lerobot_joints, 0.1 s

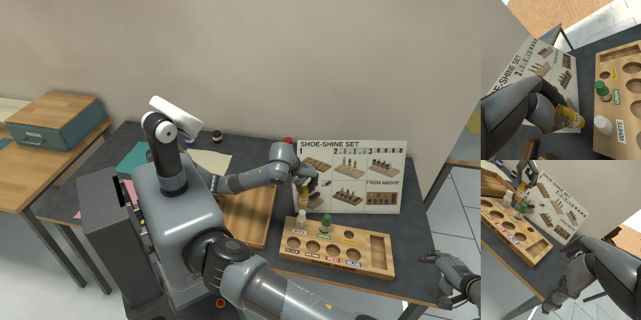R joints 67 83 -90 61 -19 63 87, 614 -415 175, 9 15 -98, 51 84 17, 96, tips 17 -13 122, 29 106 123, 6 107 125, -18 107 121. L joints 27 12 -35 122 3 -106 42, 515 39 170, 0 -1 -100, -100 7 0, 17, tips 16 -29 123, 25 -63 125, 6 -63 125, -13 -42 56. Torso joints 635. Base. Camera -25 -545 994, 33 68 -66, 89 -46 -3
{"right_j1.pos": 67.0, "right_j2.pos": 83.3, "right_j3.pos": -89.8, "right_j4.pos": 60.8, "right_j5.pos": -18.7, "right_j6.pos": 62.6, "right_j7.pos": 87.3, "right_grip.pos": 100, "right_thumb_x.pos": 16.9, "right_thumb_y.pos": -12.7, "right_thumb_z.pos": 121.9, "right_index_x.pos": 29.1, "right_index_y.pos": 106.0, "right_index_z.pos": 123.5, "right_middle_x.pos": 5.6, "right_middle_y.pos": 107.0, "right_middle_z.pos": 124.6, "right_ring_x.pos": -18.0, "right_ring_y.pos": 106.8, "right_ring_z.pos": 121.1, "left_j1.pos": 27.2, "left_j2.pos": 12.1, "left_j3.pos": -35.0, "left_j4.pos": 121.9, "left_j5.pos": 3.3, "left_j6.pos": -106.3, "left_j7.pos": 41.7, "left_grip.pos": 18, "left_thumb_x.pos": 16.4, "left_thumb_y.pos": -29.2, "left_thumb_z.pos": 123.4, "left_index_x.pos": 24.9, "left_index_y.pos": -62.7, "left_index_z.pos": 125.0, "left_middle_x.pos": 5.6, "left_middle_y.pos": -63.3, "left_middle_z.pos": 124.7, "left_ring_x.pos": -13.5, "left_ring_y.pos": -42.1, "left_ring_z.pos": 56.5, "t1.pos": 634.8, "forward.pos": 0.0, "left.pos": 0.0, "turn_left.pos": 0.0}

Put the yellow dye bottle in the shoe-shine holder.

{"right_j1.pos": 66.9, "right_j2.pos": 83.2, "right_j3.pos": -89.8, "right_j4.pos": 60.8, "right_j5.pos": -18.6, "right_j6.pos": 62.6, "right_j7.pos": 87.2, "right_grip.pos": 100, "right_thumb_x.pos": 16.8, "right_thumb_y.pos": -12.7, "right_thumb_z.pos": 121.9, "right_index_x.pos": 29.1, "right_index_y.pos": 105.9, "right_index_z.pos": 123.5, "right_middle_x.pos": 5.6, "right_middle_y.pos": 107.0, "right_middle_z.pos": 124.6, "right_ring_x.pos": -18.0, "right_ring_y.pos": 106.8, "right_ring_z.pos": 121.1, "left_j1.pos": 33.3, "left_j2.pos": 12.6, "left_j3.pos": -36.9, "left_j4.pos": 114.7, "left_j5.pos": 7.2, "left_j6.pos": -102.5, "left_j7.pos": 45.0, "left_grip.pos": 3, "left_thumb_x.pos": 18.2, "left_thumb_y.pos": -42.5, "left_thumb_z.pos": 120.1, "left_index_x.pos": 23.9, "left_index_y.pos": -54.9, "left_index_z.pos": 122.8, "left_middle_x.pos": 5.6, "left_middle_y.pos": -57.4, "left_middle_z.pos": 122.5, "left_ring_x.pos": -13.3, "left_ring_y.pos": -41.4, "left_ring_z.pos": 57.0, "t1.pos": 635.5, "forward.pos": 0.0, "left.pos": 0.0, "turn_left.pos": 0.0}
